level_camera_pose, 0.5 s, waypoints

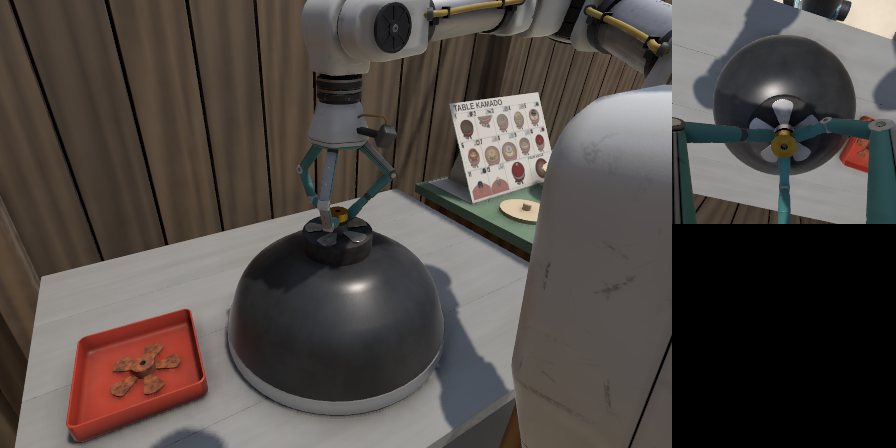R 6 301 517, 0 100 0, -96 0 -28, 25, tips 0 -19 166, 16 10 166, -16 10 166. Base. Camera 487, 0 49 87, 100 -1 0
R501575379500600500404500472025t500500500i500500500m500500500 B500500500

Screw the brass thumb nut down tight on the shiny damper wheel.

R501575379500600500431500572010t500515492i481490489m517488490
